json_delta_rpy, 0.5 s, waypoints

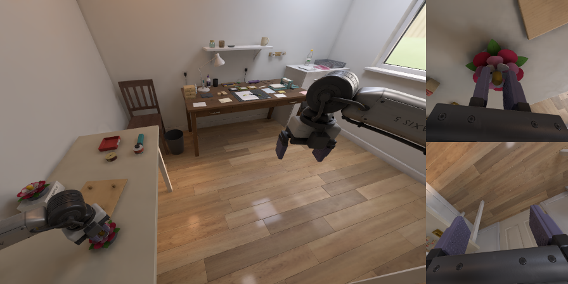R 555 -207 339, 0 0 -100, 0 -100 0, 94. L 394 421 57, 0 0 -100, 89 -45 0, 23. Base. Camera 245 8 617, 77 7 -63, 9 -100 0

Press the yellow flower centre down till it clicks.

{"right": {"position": {"x": 0.0, "y": 0.0, "z": -0.1}}, "left": {"position": {"x": -0.2, "y": -0.1, "z": 12.0}}, "base": {"forward": 0.0, "left": -0.1, "turn_left": 0.0}}
